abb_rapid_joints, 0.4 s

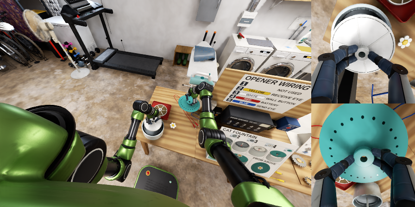R joints -7 40 59 28 -70 135, 738 -85 171, 0 0 -100, -64 -76 0, 33, tips 0 -25 145, 12 24 146, -12 25 146. L joints 0 -3 121 34 -94 130, 455 159 166, 0 0 -100, 50 -87 0, 19, tips 0 18 144, 12 -18 146, -12 -18 146. Torso joints 719. Base. Camera 106 24 896, 57 19 -80, 31 -95 0
T_ROB_R: MoveAbsJ [-7.5,40.2,59.0,27.7,-69.6,134.8], vmax, fine, tool0;
T_ROB_R: g_MoveTo 32.9;
T_ROB_R: Set_thumb [0.0,-25.3,144.5];
T_ROB_R: Set_index [11.5,24.3,146.0];
T_ROB_R: Set_middle [-11.5,25.2,146.1];
T_ROB_L: MoveAbsJ [-0.1,-3.2,121.1,34.1,-94.2,129.9], vmax, fine, tool0;
T_ROB_L: g_MoveTo 18.8;
T_ROB_L: Set_thumb [0.0,17.6,143.9];
T_ROB_L: Set_index [11.5,-18.5,146.0];
T_ROB_L: Set_middle [-11.5,-18.1,146.3];
Set_torso [718.5];
Set_base [0.0,0.0,0.0];

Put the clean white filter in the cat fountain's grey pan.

T_ROB_R: MoveAbsJ [-7.5,40.2,59.1,27.6,-69.6,134.9], vmax, fine, tool0;
T_ROB_R: g_MoveTo 17.9;
T_ROB_R: Set_thumb [0.0,-5.7,138.2];
T_ROB_R: Set_index [11.5,7.4,141.0];
T_ROB_R: Set_middle [-11.5,6.4,139.9];
T_ROB_L: MoveAbsJ [0.2,-3.3,120.6,33.8,-93.8,129.3], vmax, fine, tool0;
T_ROB_L: g_MoveTo 4.2;
T_ROB_L: Set_thumb [0.0,-1.9,136.0];
T_ROB_L: Set_index [11.5,-2.3,140.1];
T_ROB_L: Set_middle [-11.5,-1.5,139.8];
Set_base [-0.1,-0.1,0.0];
